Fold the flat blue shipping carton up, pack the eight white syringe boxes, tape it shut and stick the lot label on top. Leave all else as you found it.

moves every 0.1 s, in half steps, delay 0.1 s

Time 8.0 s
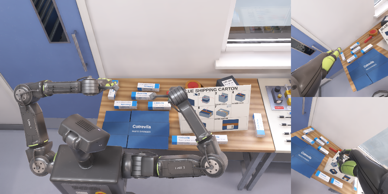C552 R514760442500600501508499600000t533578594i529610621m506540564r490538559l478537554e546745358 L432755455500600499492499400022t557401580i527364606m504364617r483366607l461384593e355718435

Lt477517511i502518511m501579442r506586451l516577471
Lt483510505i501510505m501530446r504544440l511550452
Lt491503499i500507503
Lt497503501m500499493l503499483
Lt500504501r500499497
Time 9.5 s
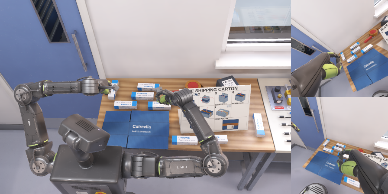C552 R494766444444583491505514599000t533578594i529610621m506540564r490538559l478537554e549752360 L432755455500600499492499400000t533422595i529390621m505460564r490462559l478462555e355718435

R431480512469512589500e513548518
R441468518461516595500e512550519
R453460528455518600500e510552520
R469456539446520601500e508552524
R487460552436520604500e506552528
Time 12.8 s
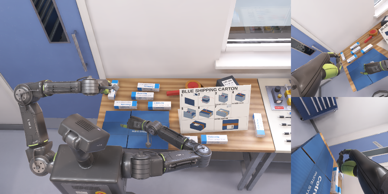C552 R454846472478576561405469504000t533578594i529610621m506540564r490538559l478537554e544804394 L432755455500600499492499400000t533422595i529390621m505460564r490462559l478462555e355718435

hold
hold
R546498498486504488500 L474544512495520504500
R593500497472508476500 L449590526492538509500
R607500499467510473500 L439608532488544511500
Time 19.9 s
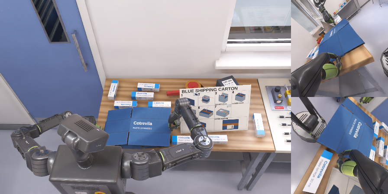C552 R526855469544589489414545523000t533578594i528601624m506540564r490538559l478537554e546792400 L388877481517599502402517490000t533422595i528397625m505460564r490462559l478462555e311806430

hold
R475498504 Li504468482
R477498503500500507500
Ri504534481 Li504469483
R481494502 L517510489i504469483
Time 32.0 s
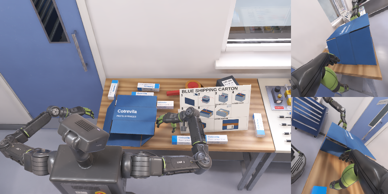C552 R505852466475597497409478535082t516499625i521593625m504598625r487599622l472599605e543810388 L379851483525597497415520451082t515500624i521403626m504402625r488402622l472401605e300803417

R500500460466532531500t499511500i500494500m500488500r500488500l501492503 L520498510463472468500t500493500i500512500m500512500r500511500l501508502
R501500459464532532500t500504500i500495500m500488500r500489500l500490502 L519500508463472468500t500494500i500510500m500512500r500511500l500510502
R500496467469528526500t500503500i500496500m500495500r500495500l500495500 L519502508460474467500t500497500i500505500m500505500r500504500l500506500
R499494483475522519500t500499500i500499500m499500500r500496500l500495499 L518504507461474469500t500500501i501500500m500499500r500505500l500505500
R492496506473524523500t501512499i500494500m500499500r500497500 L519504505461472469500t500491500i500504500m500501500l500502500
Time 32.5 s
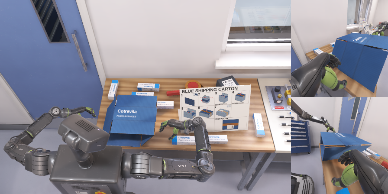C552 R505852455446582480431471566055t515511625i521581625m504581625r487583622l473584610e545809378 L386851485556578474438519424053t515487624i521419625m504419625r488417622l473416609e304810418

R487500525466530528500t500503500i500499500m500498500l500498500 L520502507461472469500t500501500i500501500m500501500
R484502532465530529500t501512498i500492499m500495499 L520504507462472466500t501489498i500507499m500505499
R484502532468530527500t500497500i500501500m500499500 L519504505463472468500t500503500i500499500m500502500
R484502532468530527500 L520504503461474469500
R485504529468528527500 L521502501461474469500
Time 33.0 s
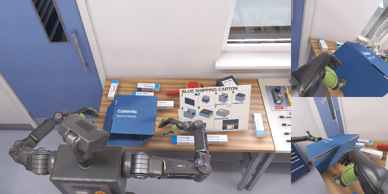C552 R501851462420555476461482590044t516519624i521576625m504579625r487580622l473582609e542814380 L394851488585543470467500406045t515482624i521423625m504421625r488420622l472418609e308817416

R482504529469528526500 L521504501461472469500i500499500
R483502531469530526500i500501500 L521504501463472468500
R483502528468530527500e492510499 L524502502463472468500
R482504526469530526500e495508496 L523502500464476469500
R481504527469530526500e491514494 L513502500478484481500
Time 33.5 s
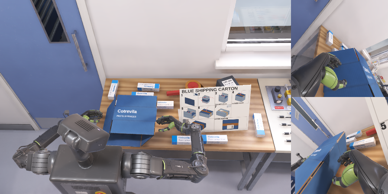C552 R496851471404526488489505599050t515515624i521579625m504580625r487580622l473582609e539819381 L401851489599506485488472405050t515485625i521421625m504421625r488420622l472418609e311824411

R481504527468528527500e484524492 L503500500492494493500
R482500529468528527500
R482502526471528525500
R489500516484518515500 L498498497
hold
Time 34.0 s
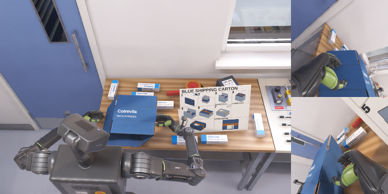C552 R491851480400501509509533594050t515515624i521579625m504580625r487580622l473582609e536823379 L402851490599499490490466407050t515485625i521421625m504421625r488420622l472418609e312826410

hold
R500498497500500500500
R498498497 L502498499
R489498498 L514498499
R478496501 L527498499
R476496501 L530498497500502500500
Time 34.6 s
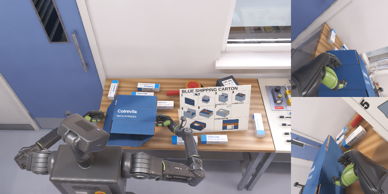C552 R490851480401500510510534594050t515515624i521579625m504580625r487580622l473582609e536824379 L404851490599500490490466406050t515485625i521421625m504421625r488420622l472418609e313826411

R478498501500502500500t500499500 L526496498
R480498500 L520496497
R479498499 L520500493
R482498499 L517500492
R484496499t500502500 L517500492r498498501
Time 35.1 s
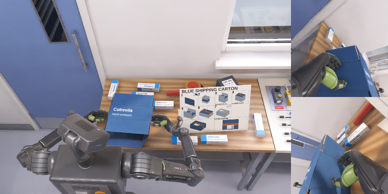C552 R485851481401500511510534593053t515511624i521579625m504580625r487580622l473582609e535825379 L409851490600500490491466406050t515485625i521421625m504421625r489422621l472418609e315827413

R486490501t500504500 L518494491
R486482501499500498500i500499500m500499500 L516486491496504498500
R476470498490498500500t501509500i500496500m500498500 L506472491487504500500r499498500
R465462497478498501500t501514499i500492499m500496499 L494460492478502501500m500498502
R458458497472498503500i500491499 L486456491473502501500r501500500
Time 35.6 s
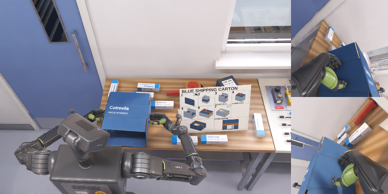C552 R483847482401500512511539591051t514514624i521580625m504578625r487580622l473582609e537822379 L409847490599501490491460409049t514486624i521421625m504422624r487419622l472418609e313823416

R456458498468498504500i500495500m500499500 L486458491468502501500r501501500
R459460499465500504500t502501500i500501500 L487462490467502503500t501502500
R462464499465500504500t502498501i500503501m500501501 L488464491467502503500i500501500m500499501
R464468499467498503500t501496501i500503501 L490466490466502501500
R466468498467498503500t501495501i500503500m500502500 L490466490464504502500t500503500
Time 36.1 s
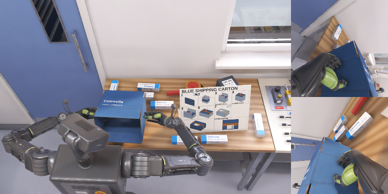C552 R476837482401500510508565576038t514523623i521575625m504576625r487580622l473582609e544808385 L401838490600500492494435424049t516484624i521420625m504421625r488420622l472418609e303802422

R469472499467500503500t501495501i500503500e507466532 L496472491465504504500i500502500e499444521
R474476499467500503500t501494501m500503501 L498476491467504503500e500452520
R477480500465498504500i500502500 L501478492467502503500e503462518
R480484500466498501500 L505482494467502503500
R480486500466500501500 L505484494466502501500
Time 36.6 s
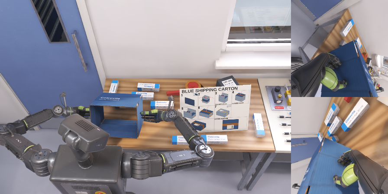C552 R471832482400500510505585552043t513519624i521578625m504576624r487580622l473582609e546800392 L397832490600500492496415448050t516485624i521420625m504421626r488420622l472418609e301788426

R480490500467500503500 L505488494466502501500t499502501
R480492500467498503500t502498500 L505492494467502503500m499498501
R480494500467498503500 L505494494467502503500i500503501
R480498500466498501500 L505496494466502501500m499498500
R480504497466498501500t502498501 L505500494466502501500t500503500
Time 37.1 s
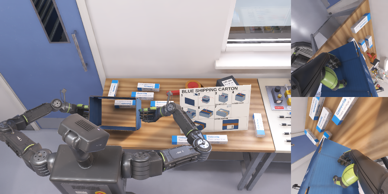C552 R469830483400500509502597523045t513517623i521578625m504576625r487580622l473582609e544799399 L395831490600500493499403477049t515485625i521421626m504421626r488420622l472418609e303783429

R479506499467500503500 L505504494467502503500m500498500
R480508500467500503500 L505506494466502501500i499503499m501500500
R480512497466498501500 L505508494467502500500m501501500
R480516497466498501500m500502500 L505512494467502500500
R479518499466498501500 L504516492466502501500t500501500
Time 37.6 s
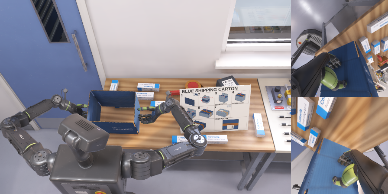C552 R468833483400500509499600495048t514515624i521578625m504577625r487580622l473582609e540800407 L393833490600501493501400505051t515487625i521421625m504420625r488420622l472418609e306783433

R480520497466498501500e473506538 L505518494467502500500m500501500
R480522497473498501500e475504534 L507520492472502499500i500501500e526522521
R483522498478498501500 L508518494477502500500e523526517
R488518497487496500500 L508516494487502500500t500499500e515528506
R492514496 L508510494
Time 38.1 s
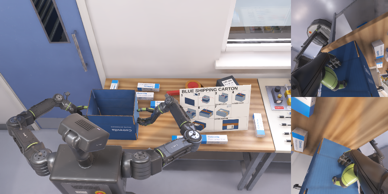C552 R466840484400499508497594467049t515515624i521578625m504578625r487580622l473582609e535802414 L391840490600501493503406534051t515487624i521422625m504420625r488420622l472418609e311787437

R498506494 L502504496i500500501
R508502494 L493498498
R525498496t500499500i500501500 L477496500i500501500
R536498498 L463498501
R525498496 L473498501i500499500
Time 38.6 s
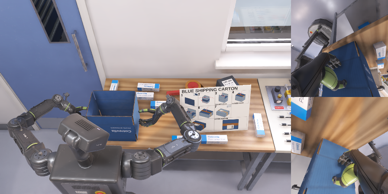C552 R469841483400500507498594466049t515515624i521579625m504579625r487580622l473582609e535802414 L388841489600500492503406534050t515486624i521422626m504421625r488420622l472418609e311789437

Li500499500
R500498497
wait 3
R500498497
hold
hold
R506496495533500497500t500488500i500512500m500512500r500512500l500510499 L488496497535498496500t500512500i500488500m500488500r500488500l500490499
R512494493569500495500t500476499i500523500m500524500r500524500l500519495 L478494497568498494500t500523500i500477500m500476500r500476500l500481495
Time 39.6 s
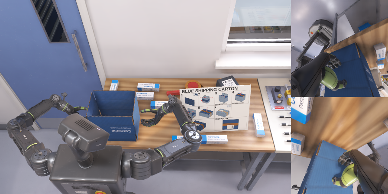C552 R471842483400500507498594466050t515514624i521579625m504579625r487580622l473582609e535802413 L386841490600500492503406534050t515486624i521421626m504421625r488420622l472418609e310790436

R514490489584500494500t500476499i500521500m500524500l500519493 L474490492584500494500t500524498i500479499m500475500r500479500l500482493
R513490490584500494500m500515500 L477490493584500494500e457504440
R512492493584500494500i500505499m500506500r500506499l500506497 L482492496582500493500i500495498r500494499l500494497e465508444
R512492496580500489500 L486492498580500497500
R510476497565492473500 L489476498569506518500l499496498
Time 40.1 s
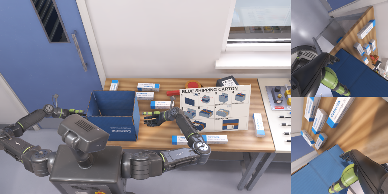C552 R475840481400500507503593537096t515488623i521604625m504606626r487604622l472604602e544802396 L380840489600500492497407463096t515512623i521400626m504394625r488396622l473399604e298791420

R506456495546488452500 L492456496554512542500r500499500
R502446496535486441500 L496446495544514554500
R499448496528486438500 L499446496536512558500
R498446497526486435500e505458519 L502446496534512562500
R496442495527486429500 L502442496538512567500
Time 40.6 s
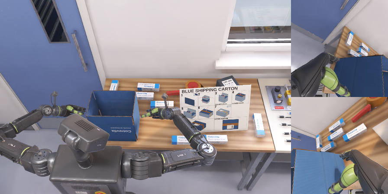C552 R476831480408540503528560575096t515488623i521605624m504606626r487607621l472605602e548793392 L379831488591540489517439422096t515512623i521398626m504393625r488393621l472396602e293781415

R500452497531480441500 L503444498538522554500
R503472500535468463500 L506450498531538531500
R504486502534458479500 L508456497525550516500
R505490504533454485500 L510456497524554512500
R505490504533454487500 L510458497523554510500
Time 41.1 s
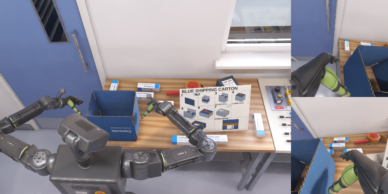C552 R477823481434575503527519594096t515488623i521605624m504606626r487607621l472605602e549788393 L379819487565575487510475404096t515512623i521398625m504393625r488393621l472396602e294774417

R504490502533454487500 L509458496521554511500
R504490499535454486500 L511456494523554510500
R504488499535454483500 L511456494523554510500
R503488500535454483500 L510460493524552512500e514490522
R504490502535454486500 L512460493524554512500e518486527
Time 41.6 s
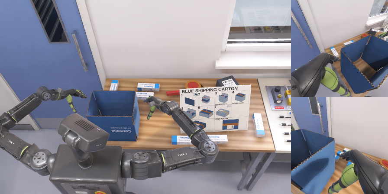C552 R479821481445583502484487598096t515488623i521605624m504606626r487607621l472605602e549788391 L381808487547585475462494408096t515512623i521398625m504393625r488393621l472396602e297773422

R504490499535454486500 L516466491521554511500
R504490499533454485500 L522474486521552511500
R504490499535454483500 L529484483524554512500
R503490500535454483500 L534492479523554510500
R504490499533454485500 L537496477523552510500
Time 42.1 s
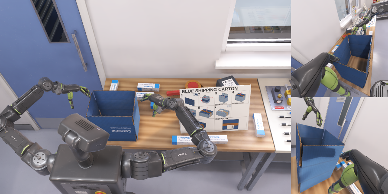C552 R481818482455589509443464573096t515488623i521605624m504606626r487607621l472605602e548791393 L386801484524594477422505438096t515512623i521398625m504393625r488393621l472396602e303771429

R504490499533454485500 L539496475524554512500e530494533
R504490499533454485500 L538496474524554512500e533492533
R504490499536454485500 L536498475523554510500e535494533
R504490499535454486500 L533504477520548510500e532496529
R504490499533454485500 L527512479517540509500
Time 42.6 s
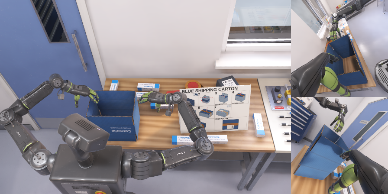C552 R483816483462590520414458529096t515488623i521605624m504606626r487607621l472605602e545795399 L395800479505599491401504486096t515512623i521398625m504393625r488393621l472396602e311770438

R502492499526466488500 L518532487512526506500
L505554494504512502500
L499546496500504500500
L498520497502500499500
hold
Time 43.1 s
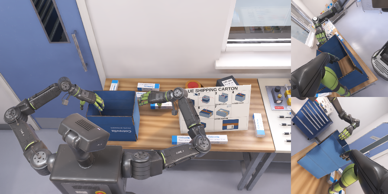C552 R484815484464589528407462500096t515488623i521605624m504606626r487607621l472605602e543797403 L400810476499600499400500508096t515512623i521398625m504393625r488393621l472396602e315773442

hold
hold
hold
hold
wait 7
R496498498 L502498496
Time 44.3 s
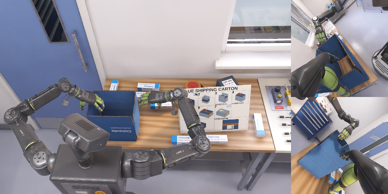C552 R483815484464589528407462500096t515488623i521605624m504606626r487607621l472605602e543796403 L400810476500600500400500507096t515512623i521398625m504393625r488393621l472396602e314773441

R484498502 L516498491
R472498506e493496518 L532498486
R466498505502500499500e494498515 L538498487
R465496504504500499500 L537498492
R463498501507500500500 L534500495e526494518
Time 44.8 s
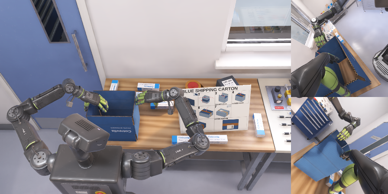C552 R478815485464589528407463500096t515488623i521605624m504606626r487607621l472605602e542796406 L406810474500600500400500507096t515513623i521398625m504393625r488393621l472396602e317773444

R458500501510500500500 L536502495e525490516
R454512500514500499500i500502499 L538504494t500498501e529496518
R452526499516500498500i501504499 L540508493
R457540500516500498500i501505498 L535510493t500493502
R466554501516498498500i502506498 L529516495t500491503
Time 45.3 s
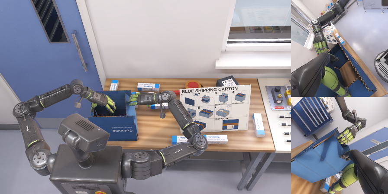C552 R467818486465585539407463496096t515488623i520604625m504606626r487607621l472605602e540799407 L417812473500600500400500507096t515519621i521398625m504393625r488393621l472396602e324772448

R480560500518498497500 L529524495t500489504
R493558498516500495500 L534534495t499489504
R502546496512500496500i503494503 L532544496t499488504
R505532496506500495500i504492504 L528554497t499489503
R503524498i504490504 L519558498
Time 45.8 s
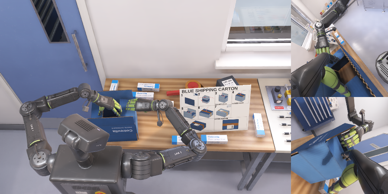C552 R464829487464579550407464491096t515488623i519614621m503607625r487607621l472605602e539806403 L425821473499600500400499507096t516512623i521398625m504393625r488393621l472396602e331775452

R503506498504500495500i504489504 L509556498t498493502e510526503
R506470495516508488500i503491503 L502536499e503514500
R511432494530516480500 Lt498496501
R511412494537518479500i500504499 L498506494t499497501m500501500
R510414500538518481500i499508498 Lt499498500
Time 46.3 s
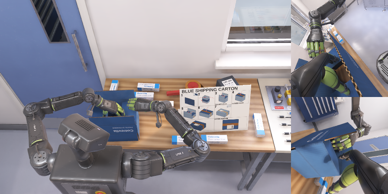C552 R466822487477573564403475494096t515488623i523597627m504606625r487607621l472605602e542802400 L427829473500600500400500507096t515509624i521398625m504393625r488393621l472396602e333779453

R508424517537518479500i498508498e512466499
R508432534537518479500 Lt500499500
R508442550537516482500 Lm501500500
R505452559535516483500 Lt500500501
R504474562525512486500 L496504498
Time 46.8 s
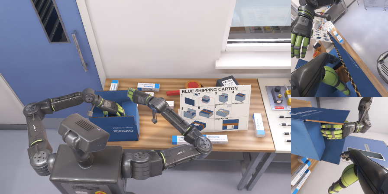C552 R470802496500549587400493504096t515488623i521605624m504606625r487607621l472605602e544795401 L427829472500600500400500507096t515509623i521397625m504394625r488393621l472396602e333779453

R504494558514506492500 Lt500501500
R502504536 Lm501499501
Lt500501500
hold
hold
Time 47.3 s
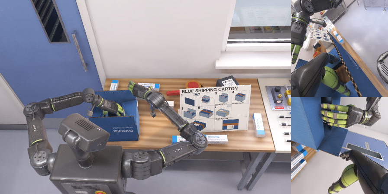C552 R471801507506541591400497508096t515488623i521606624m504606625r487607621l472605602e540798408 L427829473500600500400500507096t515511623i521397625m504394626r488393621l472396602e333779453

Lt500501500
hold
Lt500502500
R496498498
Lt500502499m500499499
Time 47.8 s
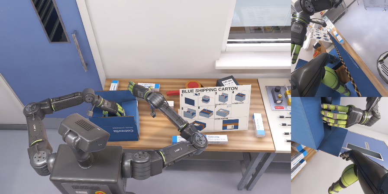C552 R471801507506541591400497508096t515488623i521606624m504606625r487607621l472605602e540798408 L427829473500600500400500507096t515511623i521397625m504394626r488393621l472396602e333779453

hold
Lm500498499
Lt500503499
hold
Lt501503499
hold
Lm499498500
hold
Lm499498501
hold
Lt501503498
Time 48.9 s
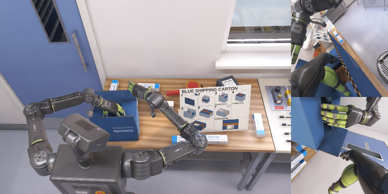C552 R471801507506541591400497508096t515488623i521606624m504606625r487607621l472605602e540798408 L427829472500600500400500507096t515512623i521397625m504394625r488393621l472396602e333779453

Lt500504498m500498500
Lt500505498
hold
Lt500502499m500498499
hold
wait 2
